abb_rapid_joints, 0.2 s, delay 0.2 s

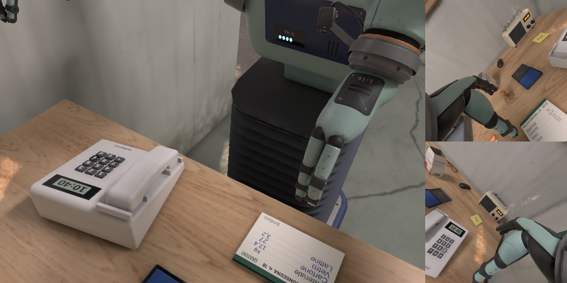R joints 157 102 -111 121 -113 89 -158, 497 -300 315, 0 0 -100, 100 0 0, 81, tips 13 -10 103, 18 89 104, 3 90 105. L joints 99 70 -52 130 111 -116 116, 498 146 230, 1 1 -100, -100 4 -1, 76, tips 13 5 104, 18 -83 105, 3 -84 105. Torso joints 115. Camera 797 179 513, -64 -38 -67, -53 85 3
T_ROB_R: MoveAbsJ [156.6,102.2,-110.8,120.8,-112.7,89.3,-157.8], vmax, fine, tool0;
T_ROB_R: g_MoveTo 80.6;
T_ROB_R: Set_thumb [12.6,-10.3,103.3];
T_ROB_R: Set_index [17.8,89.0,104.3];
T_ROB_R: Set_middle [3.4,89.6,105.3];
T_ROB_L: MoveAbsJ [99.0,70.5,-51.6,129.8,110.7,-115.9,115.8], vmax, fine, tool0;
T_ROB_L: g_MoveTo 76.3;
T_ROB_L: Set_thumb [12.8,5.3,104.4];
T_ROB_L: Set_index [17.7,-83.1,105.5];
T_ROB_L: Set_middle [3.5,-84.1,105.3];
Set_torso [115.1];

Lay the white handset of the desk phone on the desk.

T_ROB_R: MoveAbsJ [156.7,102.2,-110.8,120.8,-112.7,89.3,-157.8], vmax, fine, tool0;
T_ROB_L: MoveAbsJ [98.4,60.4,-52.1,129.2,104.0,-113.9,106.5], vmax, fine, tool0;
T_ROB_L: g_MoveTo 59.4;
T_ROB_L: Set_thumb [12.7,-7.5,105.5];
T_ROB_L: Set_index [17.8,-75.2,106.0];
T_ROB_L: Set_middle [3.5,-77.1,105.3];
